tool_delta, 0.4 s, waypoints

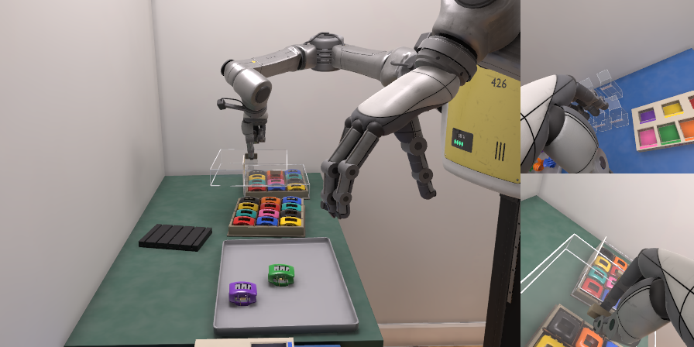R -33 381 1447, 0 100 1, 4 -1 100, 0, tips 17 39 134, 17 61 135, 7 48 68, -12 46 60. L 133 200 566, 0 100 0, 94 0 35, 104, tips 9 10 133, 25 -112 135, 7 -113 135, -11 -113 131. Base. Camera 566, -1 29 96, 100 2 0

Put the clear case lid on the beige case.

R453443564501499503500t501516494i503485494m500500500r500500500 L500499500500500500500 B500500500
